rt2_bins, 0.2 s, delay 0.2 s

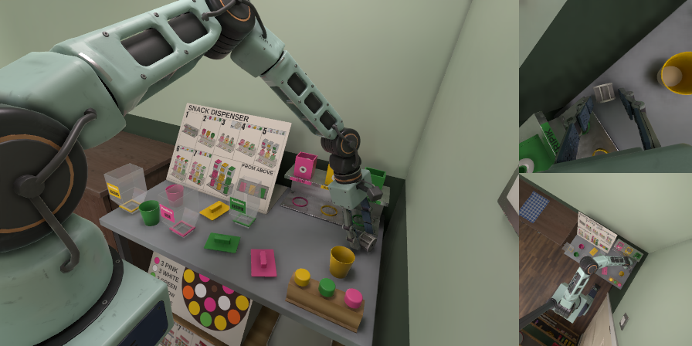R 583 -302 42, 11 -37 -92, -90 36 -26, 60. Base. Camera -32 -270 506, 80 37 -48, 45 -89 5

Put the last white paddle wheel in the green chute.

0 128 128 128 128 128 128 217 128 128 128
